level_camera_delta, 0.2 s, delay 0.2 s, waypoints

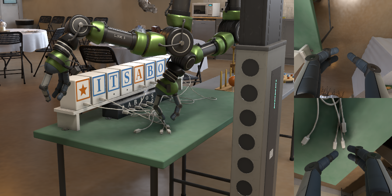R 80 458 1572, 5 100 -7, 99 -4 14, 22, tips 0 -20 145, 12 19 146, -12 19 146. L -308 310 1310, -22 97 15, -53 1 -85, 21, tips 0 19 146, 12 -19 146, -12 -19 146. Base. Camera 1328, 0 24 97, 100 1 0

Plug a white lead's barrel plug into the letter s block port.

R503499505499500500499t500500499i500501500m500500500 L504496506499500500500t500501500i500499500m500500500 B500509500
